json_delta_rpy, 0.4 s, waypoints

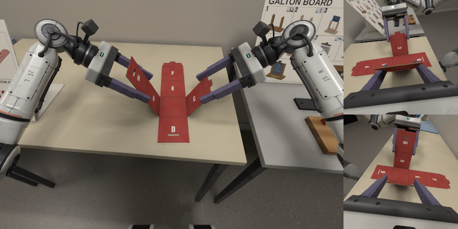R 525 -100 95, 0 79 -62, 100 0 0, 96. L 524 79 100, 1 -79 -61, -100 -1 0, 96. Base. Head 0 52. Camera 145 0 435, 62 0 -78, 0 -100 0

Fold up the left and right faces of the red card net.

{"right": {"position": {"x": 0.0, "y": 31.3, "z": 11.8}, "rotation": {"roll": 2.7, "pitch": 0.0, "yaw": 0.1}, "grip": 0.88}, "left": {"position": {"x": 0.1, "y": -37.2, "z": 3.3}, "rotation": {"roll": -2.9, "pitch": 0.0, "yaw": 0.1}, "grip": 0.70}, "head": {"pan": 0.1, "tilt": 0.0}}
